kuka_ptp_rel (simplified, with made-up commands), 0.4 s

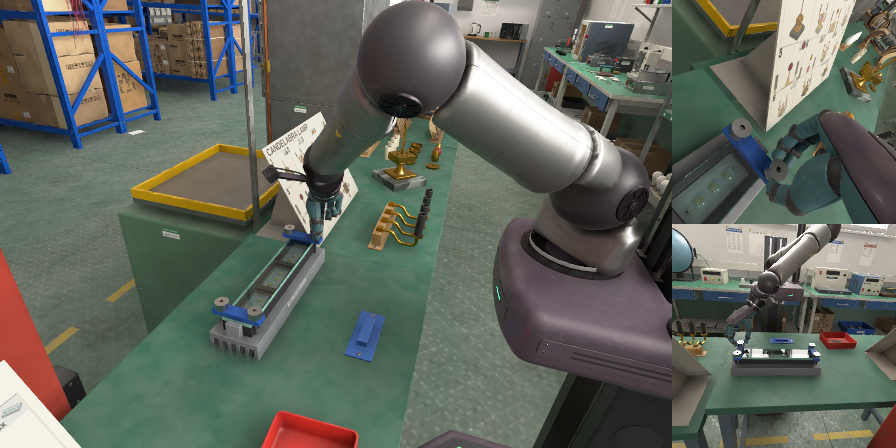R joints -37 62 -58 108 -139 -21 -141, 517 -152 915, 0 1 -100, 31 -95 -1, 21, tips 15 26 125, 24 63 126, 6 62 126, -10 41 66, -21 39 60. Torso joints 751. Base. Camera 258 587 1376, 24 -84 -49, -95 -30 4

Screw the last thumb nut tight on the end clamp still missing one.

PTP_REL {A1 4.25, A2 13.96, A3 -10.41, A4 -19.19, A5 -0.20, A6 -40.54, A7 41.96}
GRIP(1.9)
SET_thumb({thumb_x 1.7, thumb_y 19.4, thumb_z -5.0})
SET_index({index_x -1.1, index_y -10.5, index_z -2.9})
SET_middle({middle_x -0.9, middle_y -5.0, middle_z -3.9})
SET_ring({ring_x 0.0, ring_y 0.0, ring_z -2.0})
SET_little({little_x -0.3, little_y 0.0, little_z -2.2})
